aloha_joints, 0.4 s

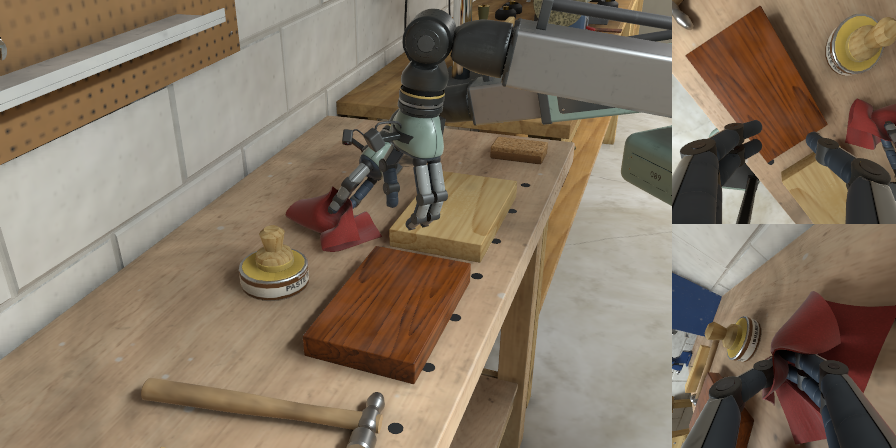R joints 43 78 98 58 -58 60, 613 -461 47, 80 24 -55, -26 -69 -68, 0, tips 0 -8 146, 12 3 147, -12 4 147. L joints -36 99 219 -1 -92 136, 590 -215 154, 11 -7 -99, 17 -98 8, 48, tips 0 33 146, 12 -32 147, -12 -32 147. Torso joints 664. Camera 969 613 615, -28 -84 -47, -94 34 -5
[-0.622, 1.732, 0.219, -0.012, -1.600, 2.367, 0.38, 0.000, 0.033, 0.146, 0.012, -0.032, 0.147, -0.012, -0.032, 0.147, 0.757, 1.354, 0.098, 1.016, -1.013, 1.052, 0.00, 0.000, -0.008, 0.146, 0.012, 0.003, 0.147, -0.012, 0.004, 0.147, 0.664]

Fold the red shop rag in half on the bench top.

[-0.622, 1.732, 0.219, -0.012, -1.600, 2.367, 0.38, 0.000, 0.033, 0.146, 0.012, -0.032, 0.146, -0.012, -0.032, 0.147, 0.770, 1.360, 0.105, 1.015, -1.028, 0.912, 0.00, 0.000, 0.005, 0.140, 0.012, -0.008, 0.142, -0.012, -0.005, 0.143, 0.664]
